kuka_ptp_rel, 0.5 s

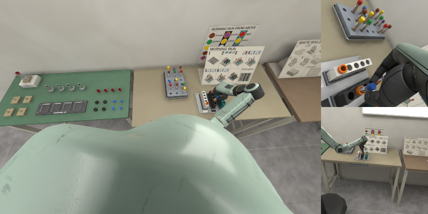R joints 27 29 81 37 -98 -84, 658 -155 124, 16 -8 -98, 46 89 0, 11, tips 20 35 149, 20 77 150, 8 53 88, -13 48 78. Torso joints 745. Base. Camera 86 27 853, 39 19 -90, 44 -90 0

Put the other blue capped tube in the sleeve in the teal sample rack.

PTP_REL {A1 -0.14, A2 1.15, A3 3.17, A4 0.40, A5 -3.34, A6 2.77}
GRIP(11.8)
SET_middle({middle_x 0.0, middle_y 0.7, middle_z 0.6})
SET_ring({ring_x 0.0, ring_y -0.2, ring_z 1.3})
